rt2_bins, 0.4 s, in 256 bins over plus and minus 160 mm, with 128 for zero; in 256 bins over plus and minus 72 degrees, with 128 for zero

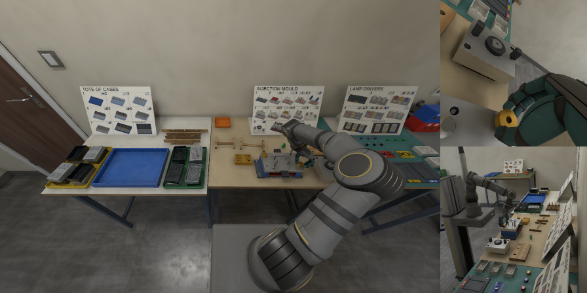R 430 -229 97, 0 0 -100, -45 -89 0, 20, tips 13 23 104, 20 56 105, 5 56 105. Base. Head 0 48. Camera 18 159 675, 67 0 -74, 0 -100 0

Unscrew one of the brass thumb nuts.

0 128 128 128 128 128 219 238 129 128 128 128 128 128 128 128 128 128 128 128 128 128
